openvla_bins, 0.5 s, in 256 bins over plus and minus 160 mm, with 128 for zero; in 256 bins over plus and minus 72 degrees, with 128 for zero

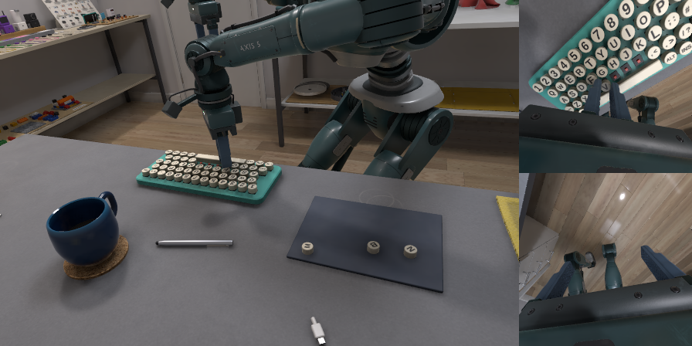R -135 -333 950, 10 85 52, -41 -44 80, 110. L -71 -29 721, 10 84 53, -28 -48 83, 15. Base. Camera 385, -10 -85 -52

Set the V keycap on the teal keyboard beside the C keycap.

128 128 128 128 128 128 255 128 128 128 128 128 128 70 128 128 128
